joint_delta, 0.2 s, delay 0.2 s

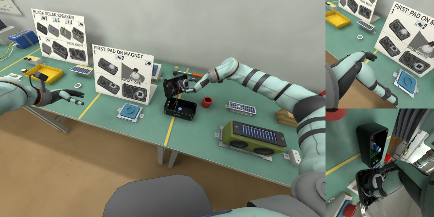R joints 56 64 -53 81 -62 68 -5, 569 -202 128, 67 60 -43, -73 62 -27, 41, tips 13 10 105, 19 63 105, 3 64 106. L joints 38 80 -33 112 96 -57 104, 508 262 158, 3 -78 -63, -81 -39 44, 81, tips 13 22 96, 17 -100 97, 4 -102 98. Torso joints 238. Base. Head -8 47. Camera 139 -12 553, 57 -10 -81, -15 -99 2

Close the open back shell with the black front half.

R476472537467515554288485t502523496i499486497m501491498 L610395427440582408639500t500498501i500501501m500502501
